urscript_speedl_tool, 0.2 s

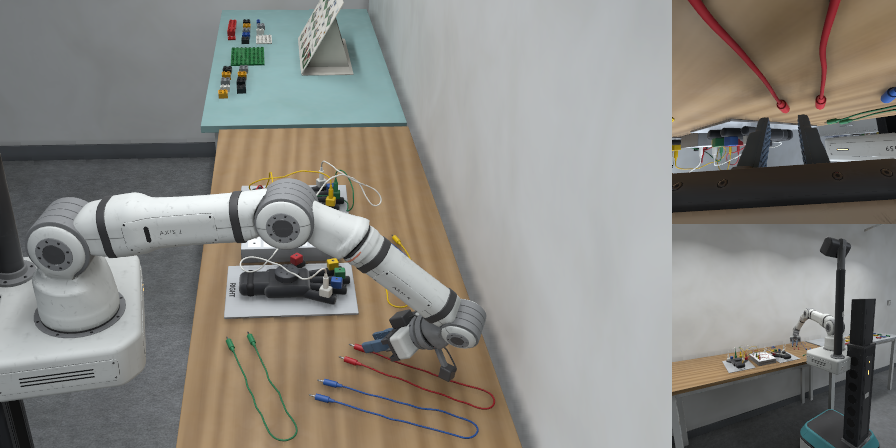R 87 1014 1264, -67 57 48, -58 0 -81, 28. Base. Camera 1051, 1 51 86, 100 -1 0

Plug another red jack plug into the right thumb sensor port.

speedl(in_tool([0.006, 0.002, 0.089, 0.02, -0.01, 0.02]), a=5)
rq_move(190)
set_base([0.000, 0.000, 0.00])
